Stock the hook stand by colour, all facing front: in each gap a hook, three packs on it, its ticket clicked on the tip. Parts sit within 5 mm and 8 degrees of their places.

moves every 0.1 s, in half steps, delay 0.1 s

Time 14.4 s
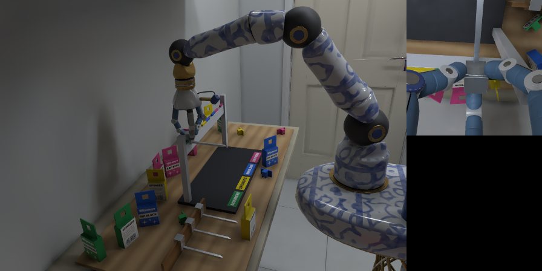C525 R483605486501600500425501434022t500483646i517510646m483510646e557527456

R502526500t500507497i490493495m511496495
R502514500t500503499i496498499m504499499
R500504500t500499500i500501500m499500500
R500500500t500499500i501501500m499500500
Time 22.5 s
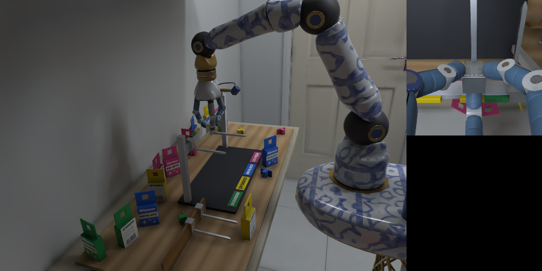C525 R500602498502600499421501439022t500481646i516509646m483510647e567521460

R499500523
hold
R500500500
hold
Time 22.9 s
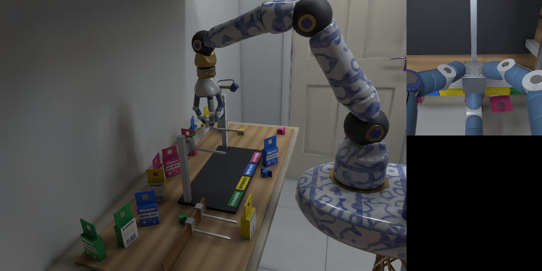C525 R500603504502600499421501439022t500481646i516509646m483510647e565522462

R498498500
R485500505
R472502510500500498500
R466504514
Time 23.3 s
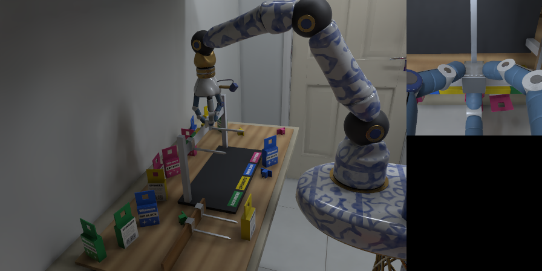C525 R498602505502600499421501439022t500481646i516509646m483510647e564523462

R468504513
R479506507e476518501
R490510502
R498518500
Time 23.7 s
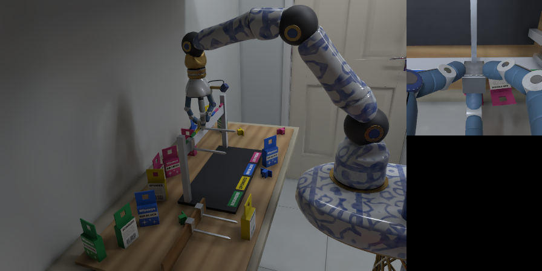C525 R492604507503600499421502439022t500481646i516509646m483510647e557527464

R500526502
R500528500
R500526500t500508497i489496495m510493495
R500516500t500503499i496499499m504498499
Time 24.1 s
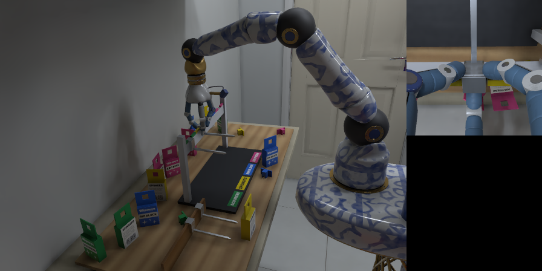C525 R492609507503600499421502439022t500481646i516509646m483510647e556529464

Rt500499500i501500500m499500500
Rt500499500i501501500m499501500
Rt500498500i501501500m498501500
Rt500498500i502501500m498501500
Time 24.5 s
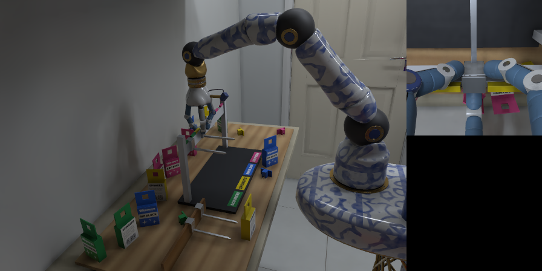C525 R492611507502600499421502439026t500479646i518510647m481510647e555529464

Rt500494500i505503500m495503500
Rt500494500i506503500
hold
hold
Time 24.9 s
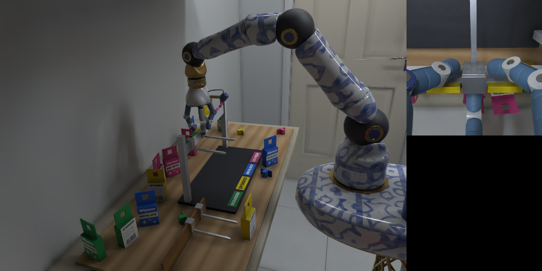C525 R492611507503600499421502439035t500474647i522512647m477513647e555529464

Ri501501500
hold
hold
R500478500
R500458500t500498500i502501500m498501500
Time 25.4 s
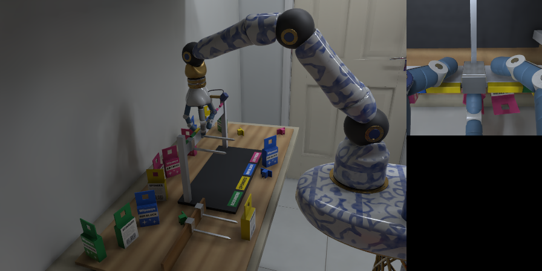C525 R492610507503600499421502439039t500472646i524514647m476514647e555529464

R503444493
R507442484
R515460464
R522486440
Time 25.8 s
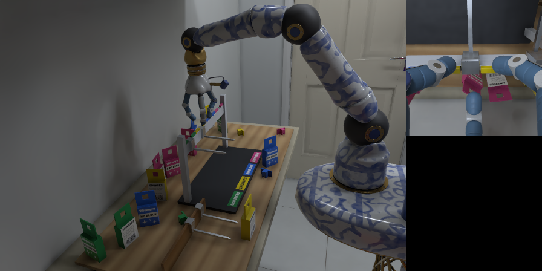C525 R493599505502600500421502439043t500470646i526515647m474514647e559526463

R528508414500500502500
R532520397501502504500
R531530389
R524538386500500502500
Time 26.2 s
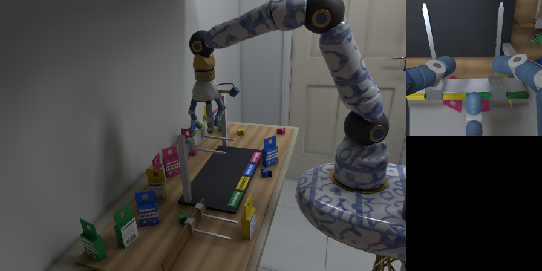C525 R499601486500600500420500440044t500470646i526515647m474515647e570520457

R508550388500500502500e517494466
R495558393
R474566401500502500500
R460572411500500500500
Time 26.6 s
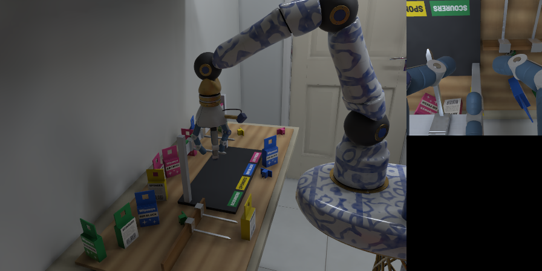C525 R499613462499600501420500440044t500470646i526515647m474515647e574518450

R449576419
R444578424498498500500
R444574432498498500500
R450566441498498500500
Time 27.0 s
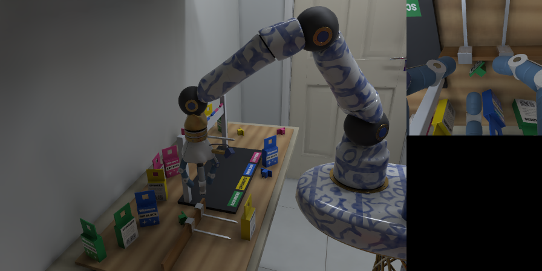C525 R488630444500600501420501439044t500470646i526515647m474515647e561527440

R462550457496498501500
R474532475
R485514489
hold
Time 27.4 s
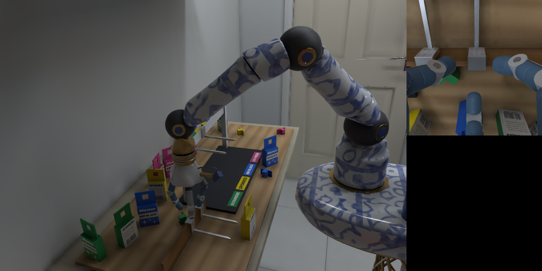C525 R481639436500600500421500439044t500470646i526515647m474515647e551536436

hold
hold
hold
R502522500500498500500
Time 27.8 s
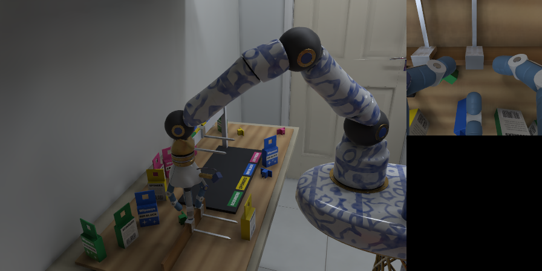C525 R480639436500600500421500439044t500470646i526515647m474515647e551536435

R502546500t500503500i497499500m503498500
R502552500t500505500i495497500m505497500e483522487
R502544500m505497500
R502526500t500505500i495497500m505497500
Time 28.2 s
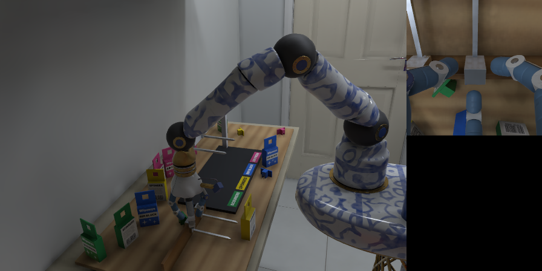C525 R481648435500600500422500438037t500474646i523513647m477513647e548539434

Rt500505500i495497500m505497500
Rt500505500i495497500m505497500
Rt500505500i495497500m506497500
Rt500505500i499500499m501500499
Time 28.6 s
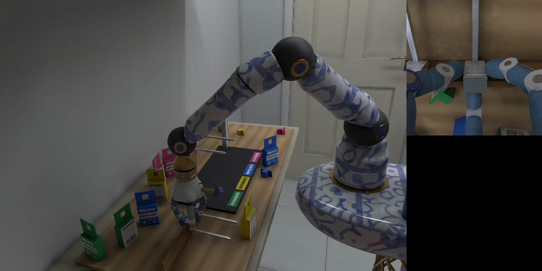C525 R481650436500600500422500438026t500480646i518510647m481510648e547541434

Rt500501500i497499499m504498498
Rt500504498i492496496m509495496
Rt500508496i487492494m514492493
Rt500510495i484491492m517490491
Rt500510495
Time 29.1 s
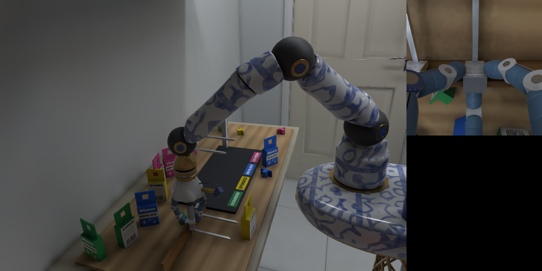C525 R481650436500600500422500438023t500482646i517509647m482510647e547541434

R500496500t500506497i489495495m512494494
R500482500
R500464500
R500448500t500507497
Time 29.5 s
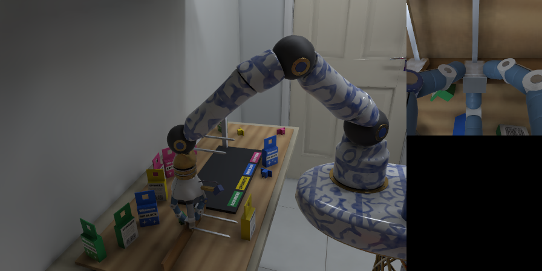C525 R481648435500600500422500438023t500481646i517509647m482509647e548540434

R500438500
R500444500
R500460500t500508497i488494495m514494494
R500480500t500509496i487494494m515493493
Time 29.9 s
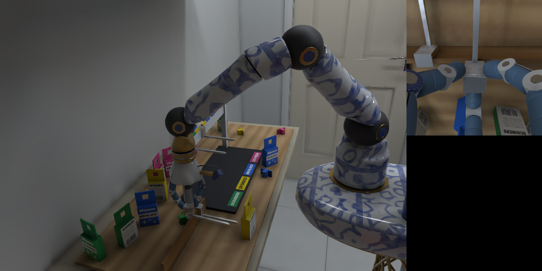C525 R481636435500600500422500438023t500481646i517509647m482509647e552535435

Rt500510495i485493492m516492492
hold
hold
R507488513
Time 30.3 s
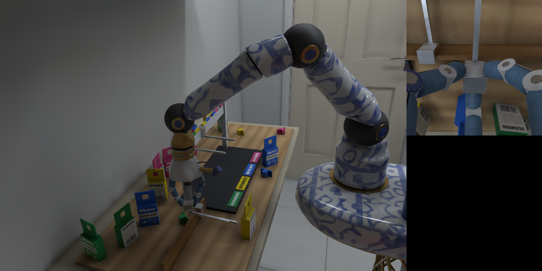C525 R481635435500600500422500438022t500482646i517509646m482509647e553534436

R516472527500498500500
R526452545498496498500
R535438558498496498500
R546430568500496498500
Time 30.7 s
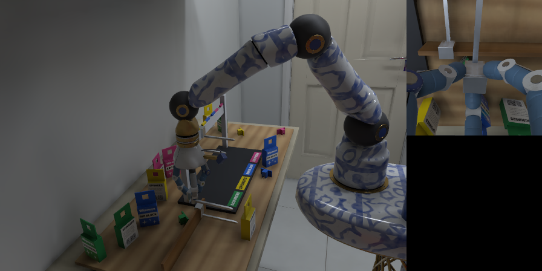C525 R485627443500600499423499436022t500482646i516510646m482509647e557530439

R551428575500496498500
R553428581i486492493m517493492
R548432588499498496500
R540440596e535482529
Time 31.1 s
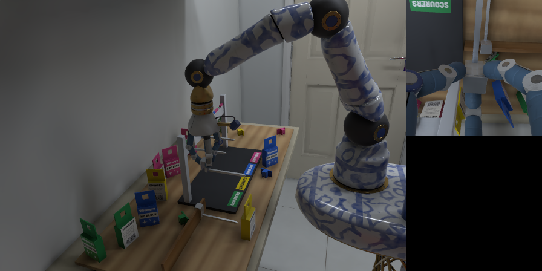C525 R496612459500600498424499435022t500482646i517509646m482509647e569521448

R529452602501502496500
R520464610
R516476617502502498500
R514486620502502498500
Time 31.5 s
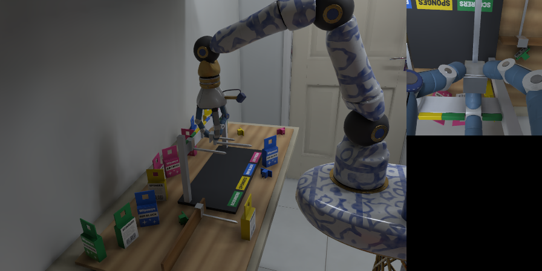C525 R502602482502600498424500435022t500482646i517509646m482509647e574518455

R514494618502502498500
R514498618
R516502617
R515504607e467520534
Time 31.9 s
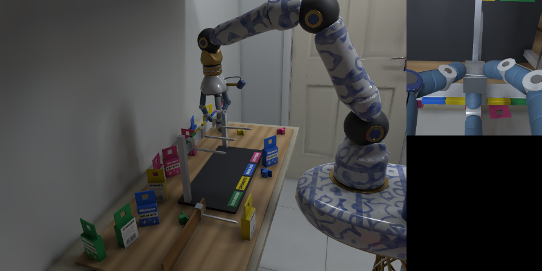C525 R506601507504600498423501436022t500482646i517509646m482509647e569520462

R514506593500500500500
R509504568
R506502546
R503502522i485493493m517494492
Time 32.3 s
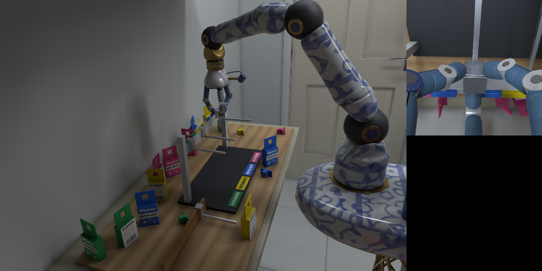C525 R508602525504600497423501436022t500482646i517509646m482509647e563525470

R501500506
hold
hold
R484500503500498502500
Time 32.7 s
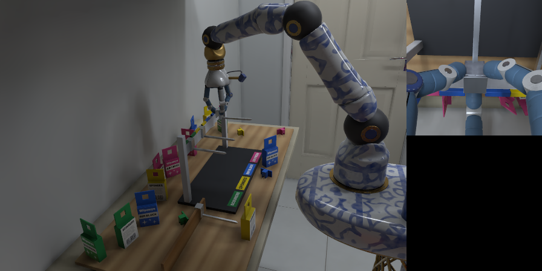C525 R509603527504600498423501436022t500482645i517510647m483510647e562525471

R469502509
R464504512
R468504511500500502500
R479504507
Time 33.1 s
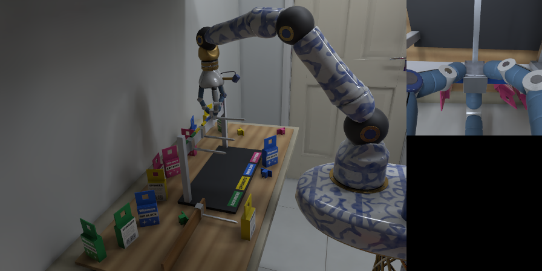C525 R502603529503600498424501435022t500482645i517510647m483510647e558528473

R490510502
R498518500
R500526500
R500530500
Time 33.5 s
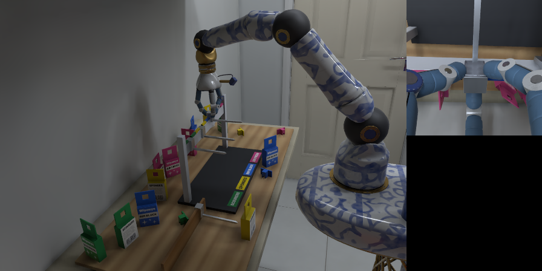C525 R501606530502600498424500435022t500482645i517510647m483510647e556530474

R500528500t500507498i488494495m513495495
R500516500t500502499i496498498m504498498
R500504500t500499500i500501500m499500500
Ri501501500m499501500
